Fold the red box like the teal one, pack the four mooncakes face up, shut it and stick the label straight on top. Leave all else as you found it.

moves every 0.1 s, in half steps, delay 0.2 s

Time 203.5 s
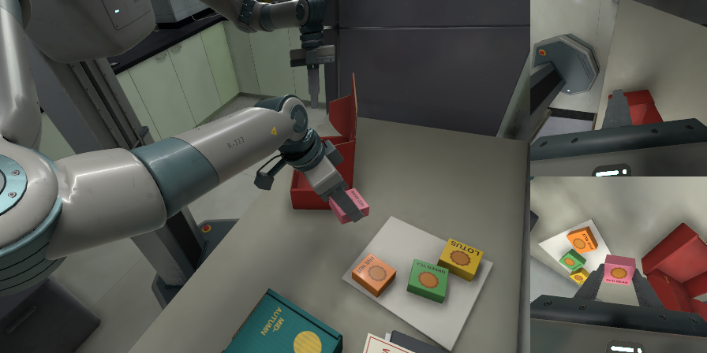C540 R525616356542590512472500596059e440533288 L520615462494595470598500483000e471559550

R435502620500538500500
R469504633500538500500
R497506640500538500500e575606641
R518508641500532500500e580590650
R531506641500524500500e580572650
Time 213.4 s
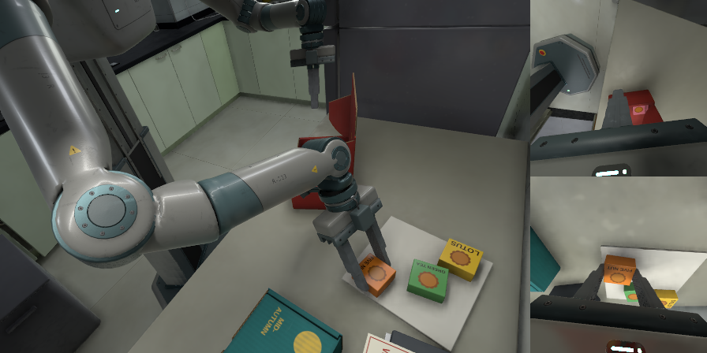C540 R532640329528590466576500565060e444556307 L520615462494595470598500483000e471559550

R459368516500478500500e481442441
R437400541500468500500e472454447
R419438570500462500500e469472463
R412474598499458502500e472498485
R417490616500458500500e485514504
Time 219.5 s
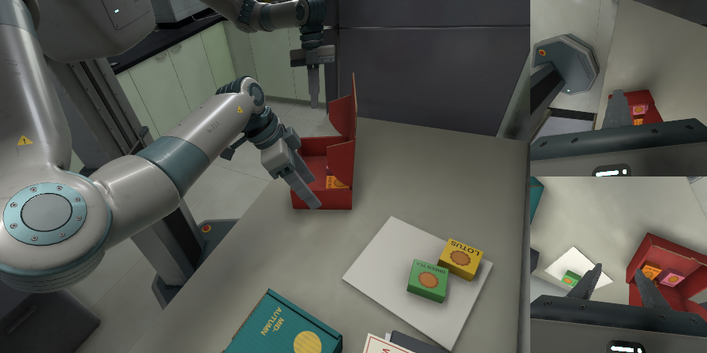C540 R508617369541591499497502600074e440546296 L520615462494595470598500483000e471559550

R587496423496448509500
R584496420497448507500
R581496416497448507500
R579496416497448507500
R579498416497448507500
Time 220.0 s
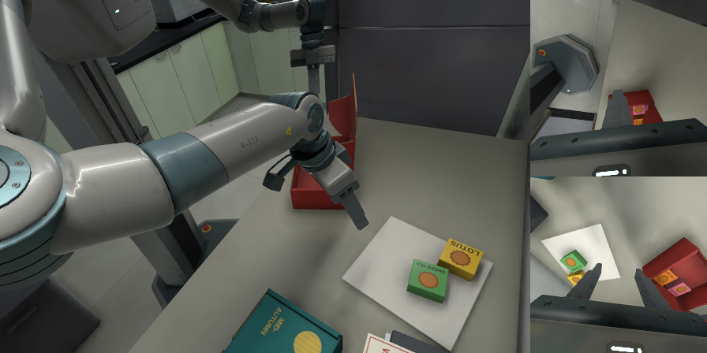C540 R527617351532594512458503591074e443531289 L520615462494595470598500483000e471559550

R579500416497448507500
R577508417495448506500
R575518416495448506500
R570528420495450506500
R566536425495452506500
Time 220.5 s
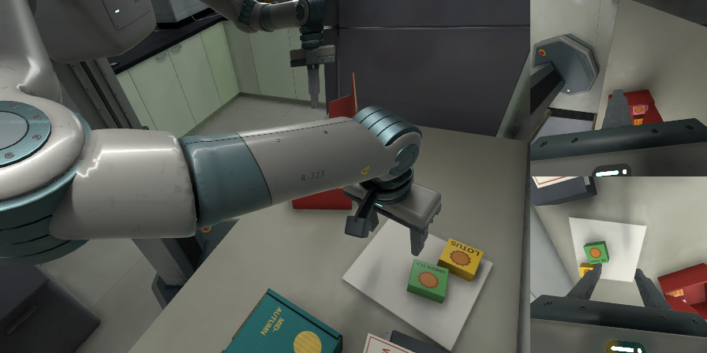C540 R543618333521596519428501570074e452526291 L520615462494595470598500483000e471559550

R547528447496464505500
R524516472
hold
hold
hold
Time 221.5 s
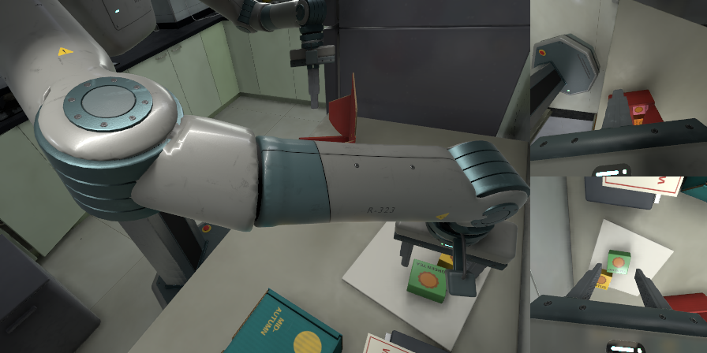C540 R554623321512597521413500548074e465528302 L520615462494595470598500483000e471559550

hold
hold
R504536511
R508574515
R510594520
R509586519500500500497
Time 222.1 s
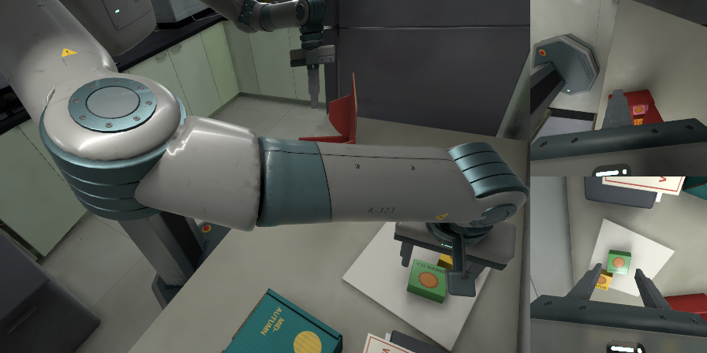C540 R554626322512597521413500548074e466529302 L520615462494595470598500483000e471559550

R507556514498500499496
R500532509498500499497
R500512504
R497502501498500499497
hold
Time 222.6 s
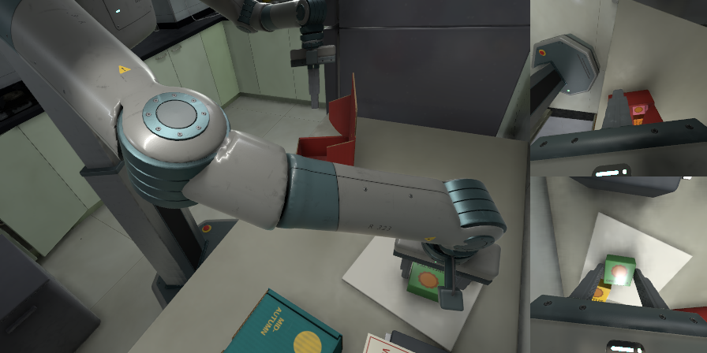C540 R556640325511597521412499548067e471538313 L520615462494595470598500483000e471559550

R497498501500500500497
hold
R497496501500500500497
hold
hold
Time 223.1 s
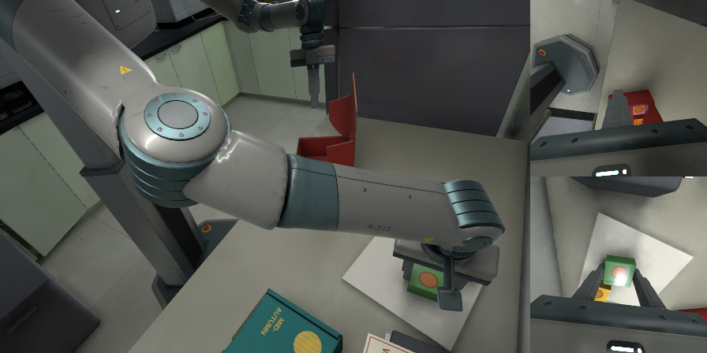C540 R556640325511597521412500548060e471538313 L520615462494595470598500483000e471559550

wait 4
R497494501
hold
hold
hold
R490460502e494476475
R486422502e480454449
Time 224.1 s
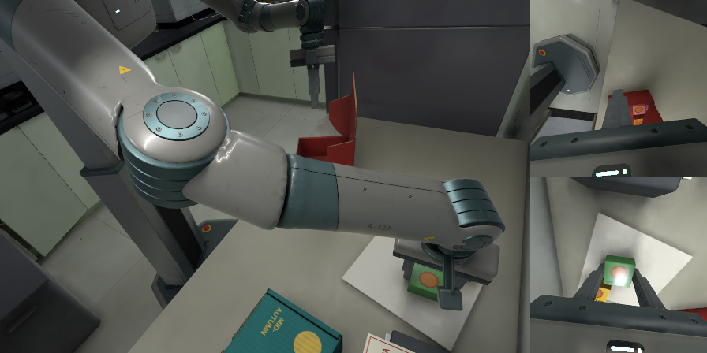C540 R556640325511597521412500548060e471538313 L520615462494595470598500483000e471559550

R478388505501504498500e468438427
R470382512501508498500
R454398532502522501500
R439420551502534501500
R425452571502544501500
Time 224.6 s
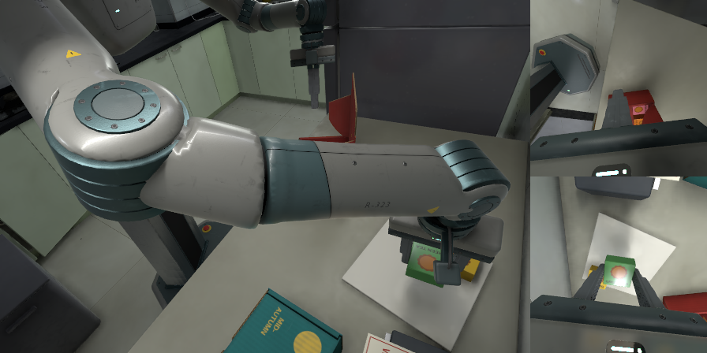C540 R553624326513597520414501551060e465529302 L520615462494595470598500483000e471559550

R418474581502548501500
R413490587502550501500
R412496589502550501500
R411496591502550501500
R410498588502550501500
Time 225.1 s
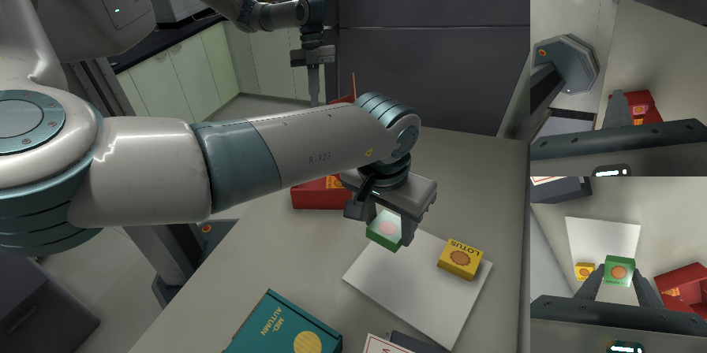C540 R538616340518597516433501574060e454525292 L520615462494595470598500483000e471559550

R409496586502550501500e484524501
R406498582502552501500e489528506
R405498579502552501500
R403500580502550501500
R412500585502550501500
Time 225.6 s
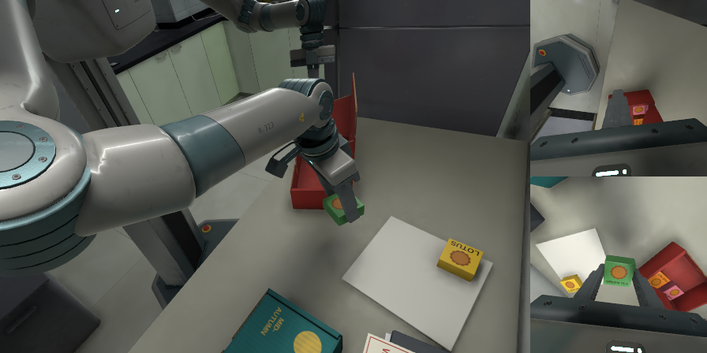C540 R522616355522597509460501592060e449529291 L520615462494595470598500483000e471559550

R426500593500550500500
R451502605500550500500
R477504615500550500500
R500504619500544500500
R512504620500534500500e569564616
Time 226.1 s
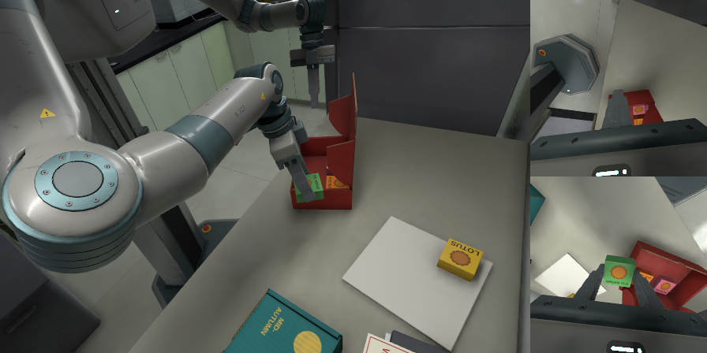C540 R505616375525597500498500600060e450540298 L520615462494595470598500483000e471559550

R517504620500520500500e568550614
R518504621e565540612
R518504621e558534611
R519506619e554530611
R521514616e546528610
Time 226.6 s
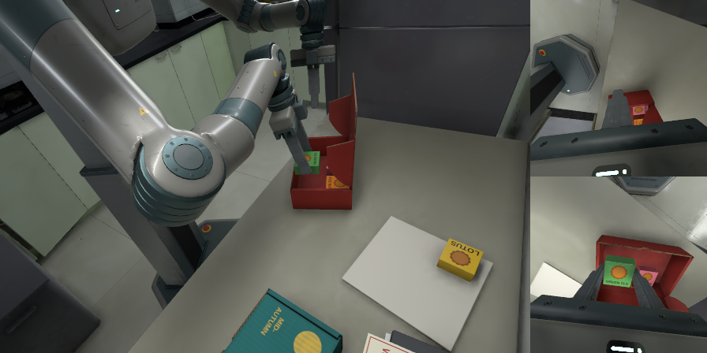C540 R508618400524597496517500599060e463554320 L520615463494595470598500483000e471559550

R521530607e534528602
R516558578e514530579
R509580546e493530552
R504568520
R500540504
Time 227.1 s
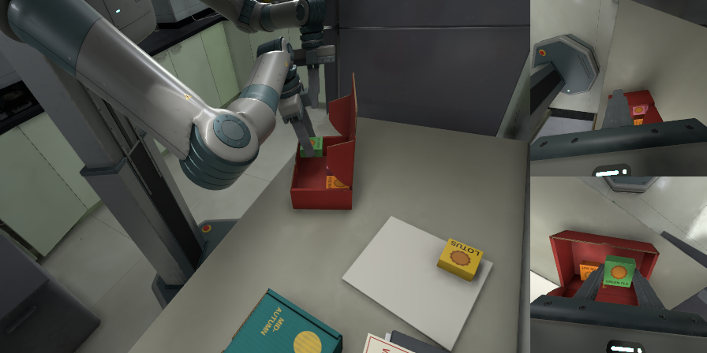C540 R512624421524597495517501599060e472560342 L520615463494595470598500483000e471559550

hold
hold
hold
hold
hold
hold
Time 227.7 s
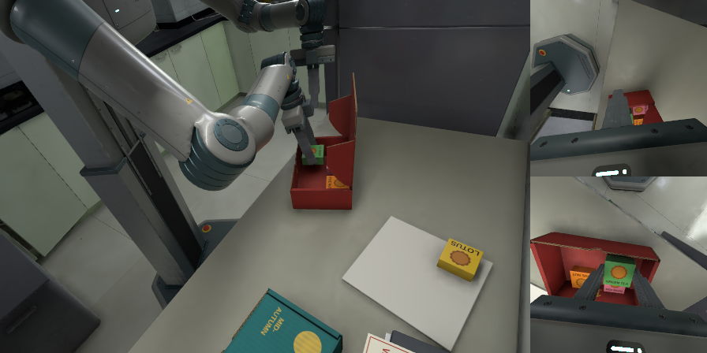C540 R513632423524597496516500599060e470563345 L520615463494595470598500483000e471559550

R499500497
R500500496
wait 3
R498522499
R496546500
R496556500
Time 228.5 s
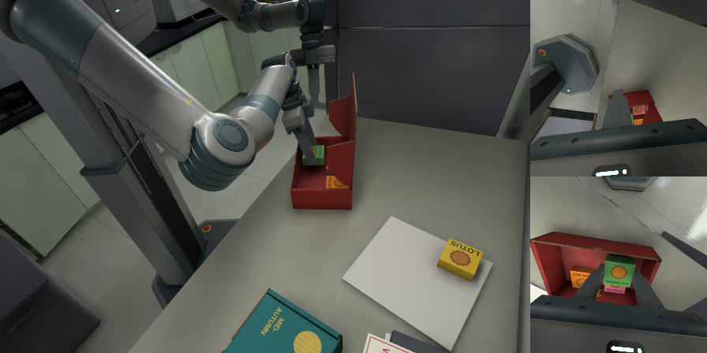C540 R513632422524597496516500599060e470563345 L520615463494595470598500483000e471559550

R498548499
R500530500
R498518499
hold
R498502499500500500514
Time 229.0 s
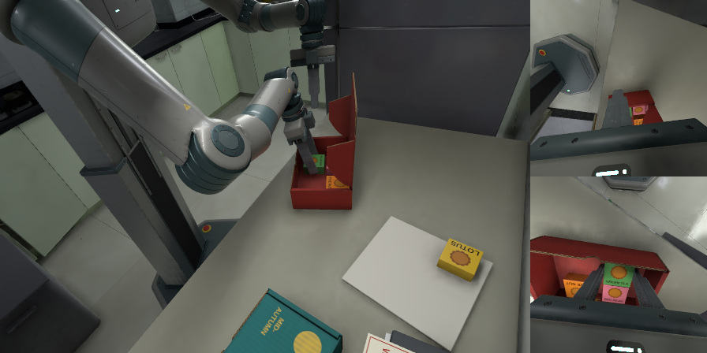C540 R513641422524597496517500599060e467566346 L520615463494595470598500483000e471559550

hold
hold
hold
hold
hold
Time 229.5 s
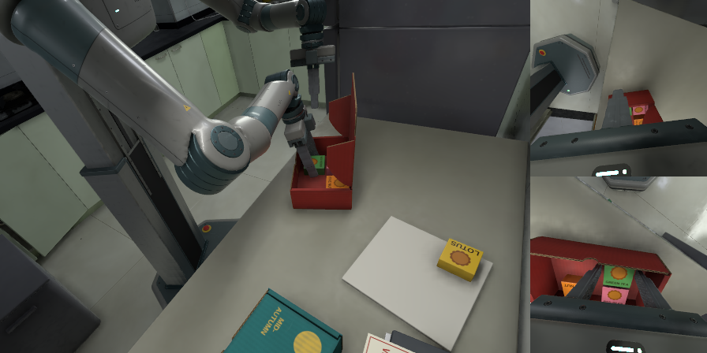C540 R513642422524597496517500599074e467566346 L520615463494595470598500483000e471559550

R496452494e515482487
R494408489e524468476
R492372479e532456464
R487368465e527454455
R485394433e508458431
R480426402e485460405
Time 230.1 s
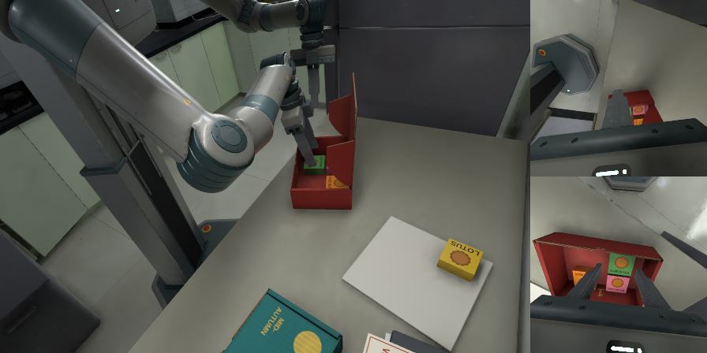C540 R513631421524597496516500599074e469563343 L520615463494595470598500483000e471559550

R475460374e462462383
R473482359500502500500e446462375
R473494355500504500500e434460376
R475498356500508500500e427458382
R478498357499514502500e427454391
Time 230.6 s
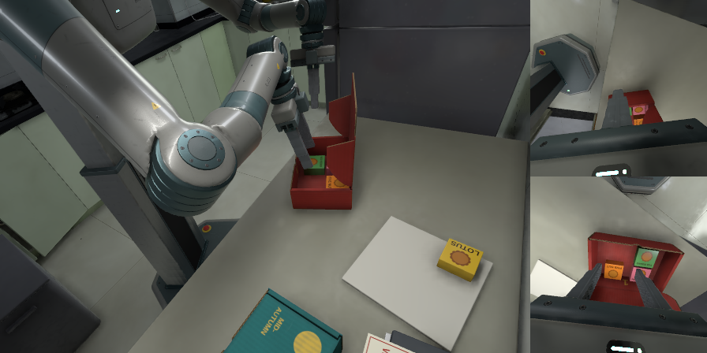C540 R509616400524597496517500599074e466554325 L520615463494595470598500483000e471559550

R486498359500518500500e429452401
R510498361500522500500
R533500368500522500500
R561498374500524500500
R578498384500524500500
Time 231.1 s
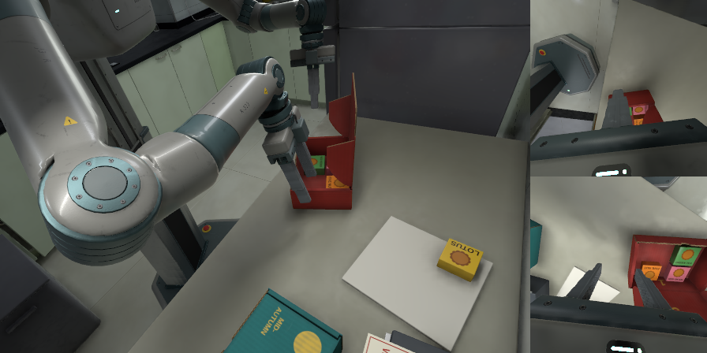C540 R506616371523597494527499596074e451545302 L520615463494595470598500483000e471559550

R597496397498524499500
R606498410498522499500
R621496431498522499500e553486525
R628498447500522500500
R636496460500524500500
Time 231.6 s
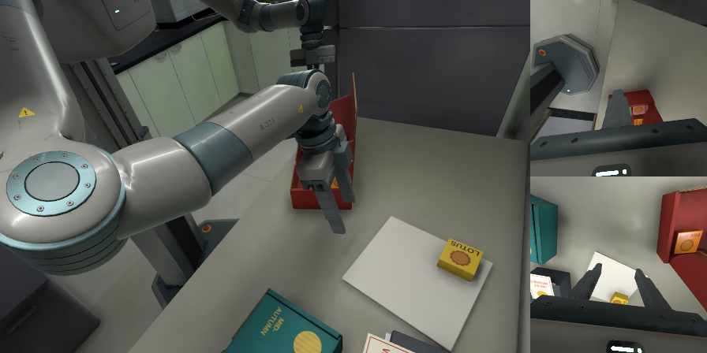C540 R524616349522597490542500591074e449539296 L520615462494595470598500483000e471559550

R637498467498524499500
R637504471499524497500
R636514473499524497500
R632528473499522497500
R622540475498520499500e593498612
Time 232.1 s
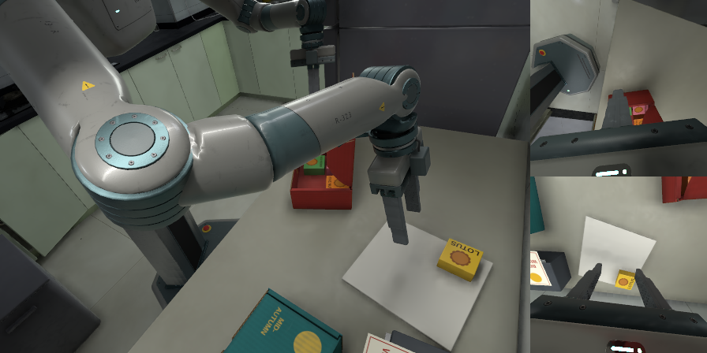C540 R552617340519597487557500582074e464538306 L520615462494595470598500483000e471559550

R588534482499516497500
hold
hold
R500498500
R497498501498500499500
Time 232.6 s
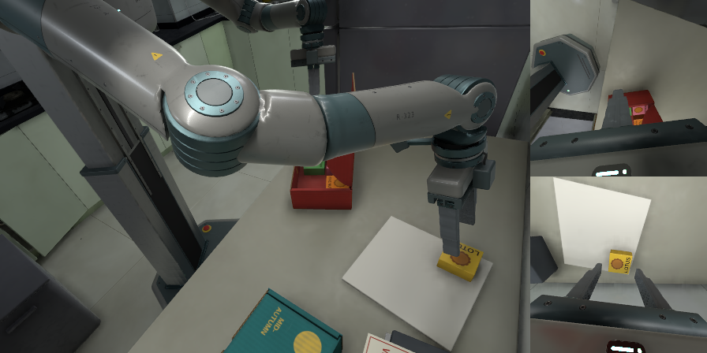C540 R571623336517597485566500575074e479538323 L520615463494595470598500483000e471559550

R497498501
hold
R501516498
R507552494500498500500
R511582490500496500500
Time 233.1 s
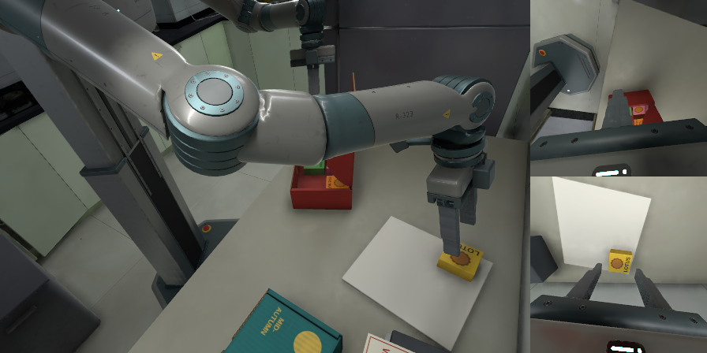C540 R572623336518597484566500575074e479538324 L520615463494595470598500483000e471559550

R513590491
R511574490498498499497
R505546494499500497496
R502522496
R499508497499500497497
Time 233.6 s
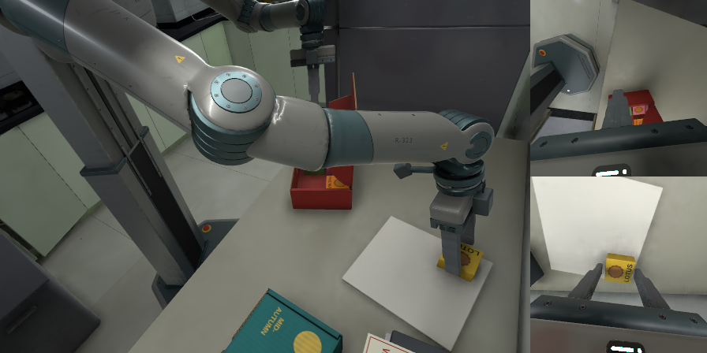C540 R574638334518597484565500576070e482542334 L520615463494595470598500483000e471559550

hold
R498498499500500500497
hold
R497496501500500500497
hold
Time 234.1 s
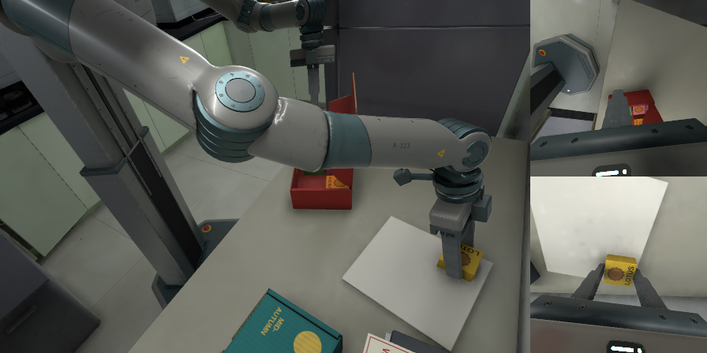C540 R575640334519597484565500576064e483543336 L520615463494595470598500483000e471559550

R496496500500500500497
hold
hold
hold
hold
R496496503
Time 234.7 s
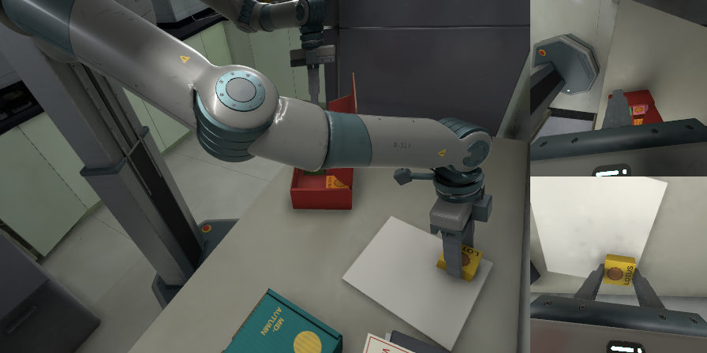C540 R575640334518597484565500576059e483543336 L520615463494595470598500483000e471559550

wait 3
R488452501
R480408504e482470430
R467372504500496500500
R448370511500490500500
R418398519500482500500
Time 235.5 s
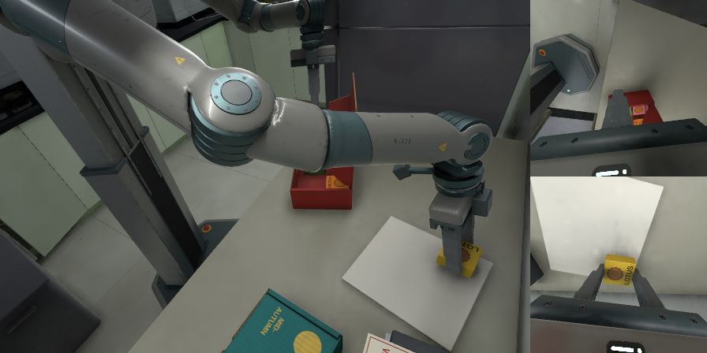C540 R574635334518597484565500576059e481542331 L520615463494595470598500483000e471559550

R390432528502476501500
R368468533501474503500
R358486535501472503500e416500419
R355496536501472503500e418500429
R354498538501472503500e420496434
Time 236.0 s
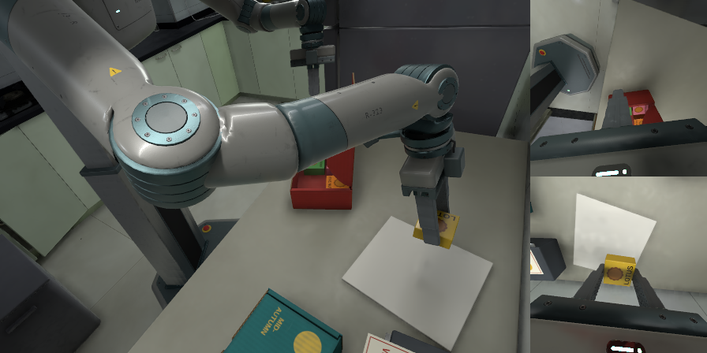C540 R561617337521597486558500582059e468537310 L520615463494595470598500483000e471559550

R356500543501472503500e426498446
R359500551501472503500e433500455
R368500566502472501500e447506471
R378498582502472501500e465512486
R388500598500472500500e483522503
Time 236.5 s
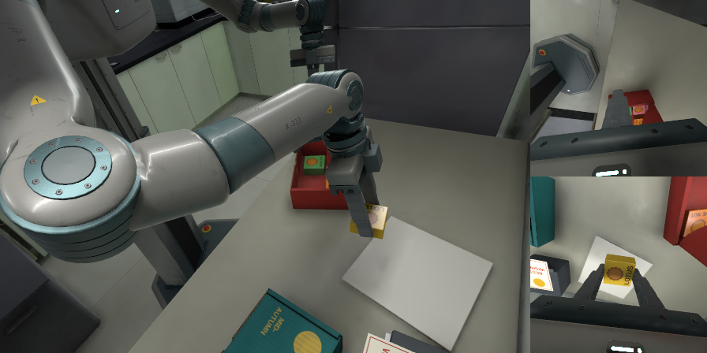C540 R530616346523597490539500592059e452537297 L520615462494595470598500483000e471559550

R401498608499474502500
R418500618499478502500
R440500629501484503500
R467502637502490501500
R494504641e570558601
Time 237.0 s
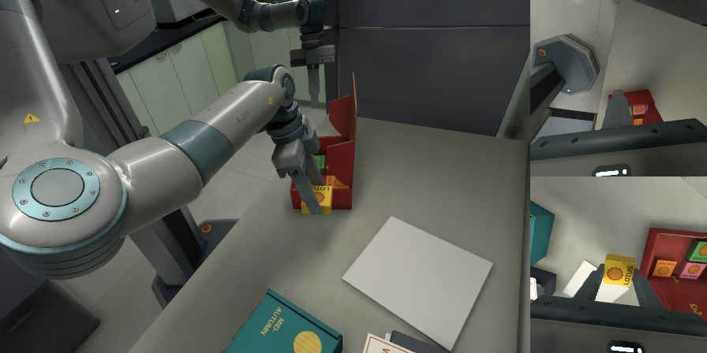C540 R509616365524597494521500598059e448541297 L520615462494595470598500483000e471559550

R512514640500498500500e574556612
R520530631e566552615
R519566597e536550594
R515592558e507546565
R507582523e492532532
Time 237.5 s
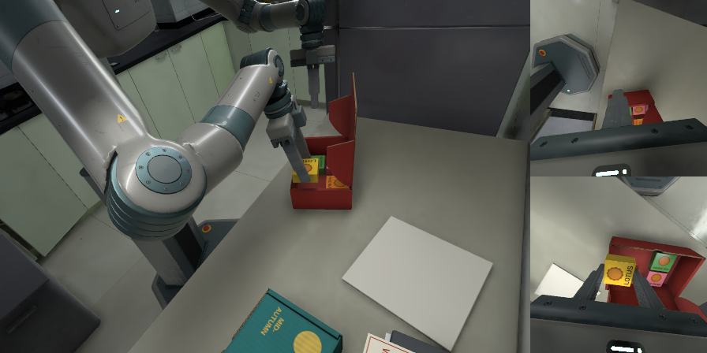C540 R507618392524597496517500599059e460553316 L520615463494595470598500483000e471559550

R503548504
R498518499
hold
hold
hold
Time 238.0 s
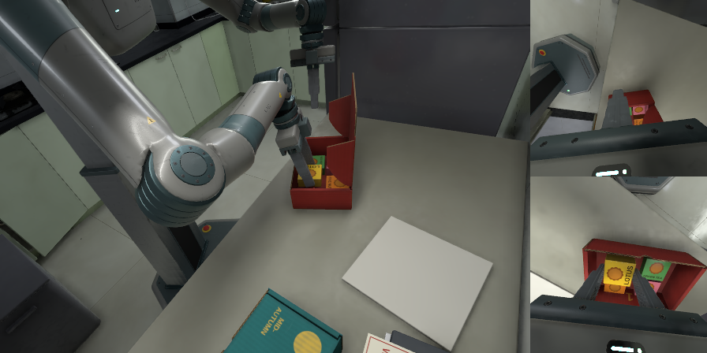C540 R509631400524597496517500599059e461559325 L520615463494595470598500483000e471559550

hold
hold
R499498497
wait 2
R502524501
R502546501
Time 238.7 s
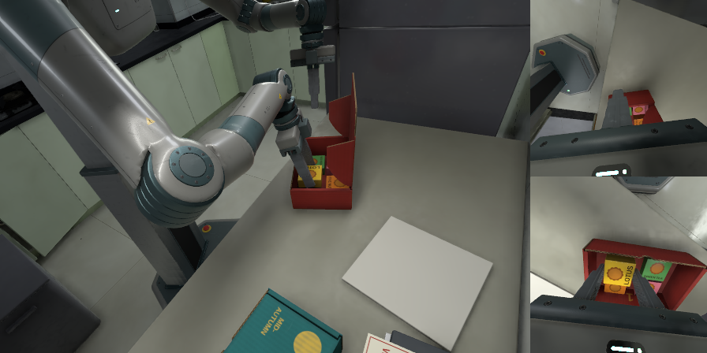C540 R509632400524597496517500599059e460559324 L520615463494595470598500483000e471559550

R502558501
R501548498
R501532498
hold
R497506501
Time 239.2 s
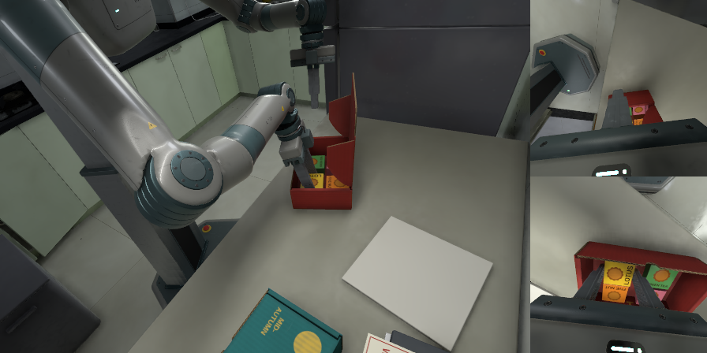C540 R510640400524597496517500599059e459562326 L520615463494595470598500483000e471559550

R497502501500500500514
hold
R498502499
hold
hold
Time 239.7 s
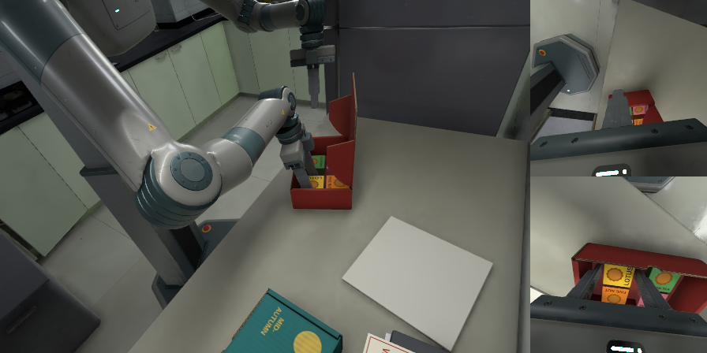C540 R510642400524597496517500599073e458563327 L520615463494595470598500483000e471559550

hold
R496472500
R491444500e514482489
R488422501498494499500e523472484
R487414500496486500500
R488414503491474500500
R489412504487464499497 L497498496500500500540
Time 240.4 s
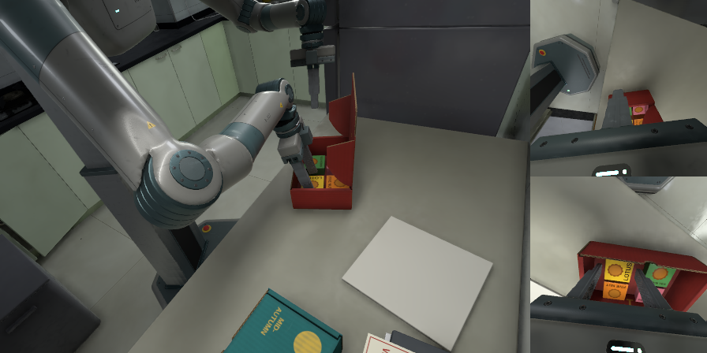C540 R509635400524597496516500599073e459561325 L520615463494595470598500483000e471559550

R496414505485458500500 L500504482500500500540
R499414506483456499495 L503510466500500500540
R507414508483454499500 L505514452500500500540
R511416510483454499497e557442507 L508516446
R517416510483454499500e558438509 L507518443
